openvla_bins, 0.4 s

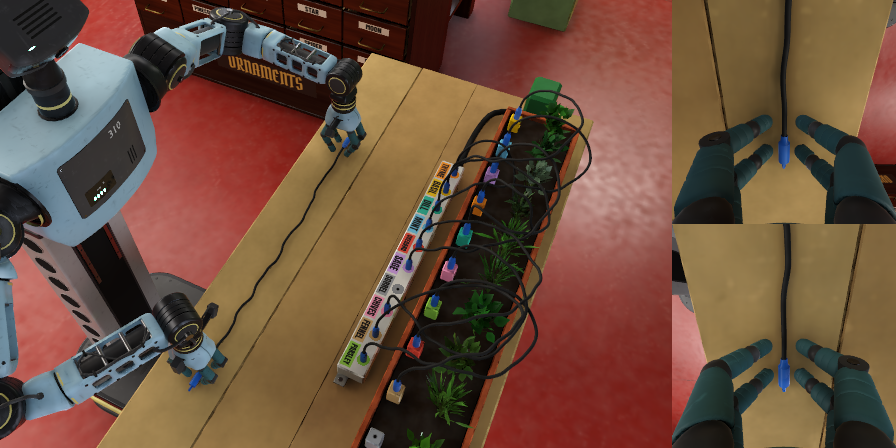R -272 289 1255, 0 58 82, 91 34 -24, 23, tips 19 -20 131, 19 20 131, -19 19 131, -19 -20 131. L 18 -204 1614, 0 61 80, -90 -34 26, 23, tips 19 20 131, 19 -20 131, -19 -20 131, -19 20 131. Base. Camera 1202, 0 -59 -81

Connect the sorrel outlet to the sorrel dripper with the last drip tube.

128 131 131 128 128 128 53 128 128 128 128 128 128 128 128 128 128 128 128 127 130 130 128 128 128 53 128 128 128 128 128 128 128 128 128 128 128 128 128 128 128
